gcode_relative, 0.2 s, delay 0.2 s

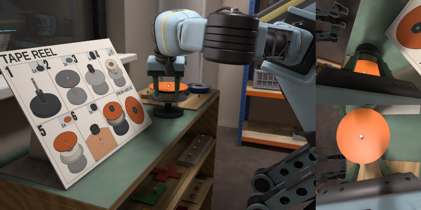R 468 141 96, -9 33 -94, 97 25 -1, 53. L 431 277 96, 8 -32 -94, 97 25 0, 53. Base. Camera 100 1162 339, 36 -89 -29, -93 -38 1

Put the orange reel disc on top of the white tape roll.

T1 G91 G1 X0.0 Y0.0 Z0.0 A0.0 B0.0 C0.0 S53.1
T2 G91 G1 X0.0 Y0.0 Z0.0 A0.0 B0.0 C0.0 S53.0
